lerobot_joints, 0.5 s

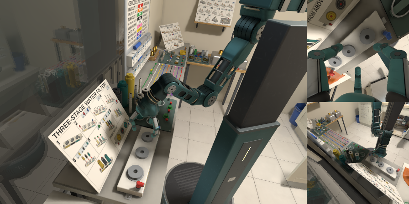R joints -102 22 102 -14 -86 -161, 10 460 134, 0 0 -100, -18 -98 0, 87, tips 0 -51 153, 45 26 152, -44 26 152. Torso joints 764. Base. Camera -564 664 697, 77 -30 -56, -31 -95 9
{"j1.pos": -101.9, "j2.pos": 22.0, "j3.pos": 101.6, "j4.pos": -13.9, "j5.pos": -85.7, "j6.pos": -161.4, "grip.pos": 59, "thumb_x.pos": 0.0, "thumb_y.pos": -51.4, "thumb_z.pos": 152.7, "index_x.pos": 45.2, "index_y.pos": 26.1, "index_z.pos": 152.5, "middle_x.pos": -44.4, "middle_y.pos": 25.7, "middle_z.pos": 152.4, "t1.pos": 764.2, "forward.pos": 0.0, "left.pos": 0.0, "turn_left.pos": 0.0}

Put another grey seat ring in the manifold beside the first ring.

{"j1.pos": -89.5, "j2.pos": 13.5, "j3.pos": 116.4, "j4.pos": -18.6, "j5.pos": -93.8, "j6.pos": -157.1, "grip.pos": 59, "thumb_x.pos": 0.0, "thumb_y.pos": -51.6, "thumb_z.pos": 152.8, "index_x.pos": 45.2, "index_y.pos": 25.8, "index_z.pos": 152.9, "middle_x.pos": -44.6, "middle_y.pos": 26.1, "middle_z.pos": 152.4, "t1.pos": 764.2, "forward.pos": 0.3, "left.pos": 0.0, "turn_left.pos": 0.0}
